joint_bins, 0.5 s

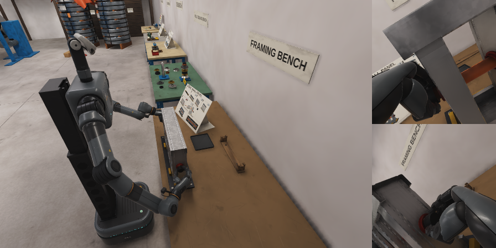R joints 10 64 -64 64 29 76 108, 454 -354 155, 6 100 -1, 98 -6 17, 24, tips 15 25 123, 25 65 124, 6 66 124, -14 43 56. L joints -11 37 -38 121 -23 -41 64, 483 130 155, 36 -18 -92, -93 5 -37, 25, tips 11 -25 122, 25 -66 125, 6 -68 125, -14 -60 121. Torso joints 738. Base. Camera 308 -1075 984, 21 79 -57, 96 -27 -3

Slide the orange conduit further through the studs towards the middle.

129 127 127 120 128 134 131 24 128 128 128 128 128 128 128 128 128 128 128 128 125 133 132 129 131 132 128 29 129 128 128 128 127 128 128 128 127 128 128 128 128 128 128 128
